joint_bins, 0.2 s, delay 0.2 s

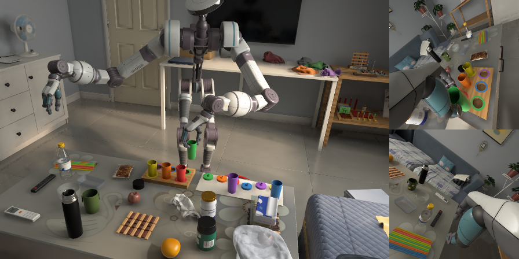R joints 19 51 47 89 60 -73 -16, 520 -852 354, 7 -1 -100, 96 -25 7, 27, tips 21 25 153, 22 90 154, 9 54 93. L joints 75 27 -60 102 51 -63 -4, 674 -76 220, 1 0 -100, -46 89 -1, 44, tips 21 -23 153, 29 -89 154, 6 -86 154. Torso joints 347. Camera 2145 -167 967, -91 7 -41, 6 100 3

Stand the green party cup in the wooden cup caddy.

128 128 128 128 128 128 128 57 128 128 128 128 128 128 128 128 128 123 125 125 120 124 135 122 63 128 128 128 128 128 128 128 128 128 128
